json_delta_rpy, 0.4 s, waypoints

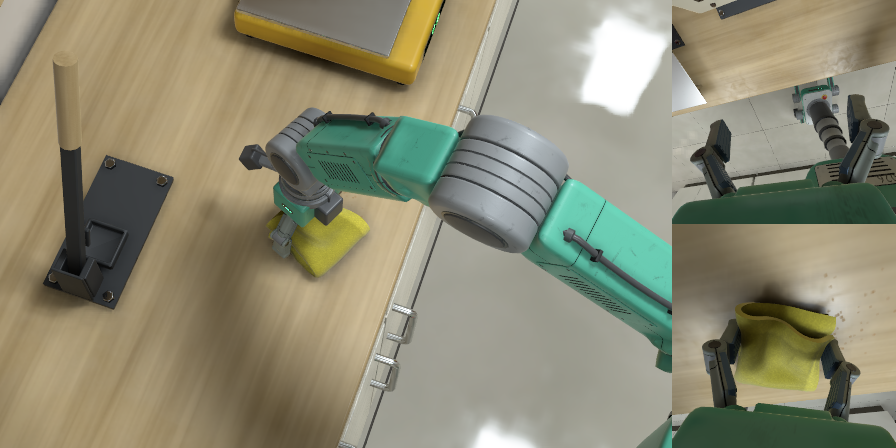R 555 -363 10, 1 0 -100, -36 -93 0, 85. L 496 189 348, 0 0 -100, 0 -100 0, 116. Base. Camera 321 190 1377, 13 -38 -92, -93 -37 2

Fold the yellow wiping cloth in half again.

{"right": {"position": {"x": 0.1, "y": -1.2, "z": 5.3}, "rotation": {"roll": -0.1, "pitch": -0.1, "yaw": 0.0}, "grip": 0.95}, "left": {"position": {"x": -0.1, "y": 0.0, "z": 0.1}}}
